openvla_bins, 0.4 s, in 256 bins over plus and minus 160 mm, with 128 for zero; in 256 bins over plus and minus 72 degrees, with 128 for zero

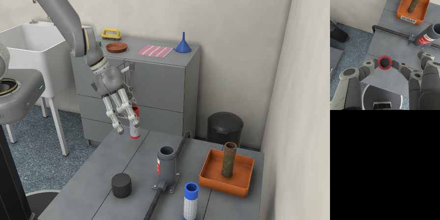R -116 0 1043, 50 76 43, -6 52 -85, 30, tips 0 -28 175, 30 95 176, 0 25 177, -30 95 176. Camera 696, 0 -85 -52

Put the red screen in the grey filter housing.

129 125 124 128 129 128 25 128 128 128 128 128 128 128 128 128 128 128 128
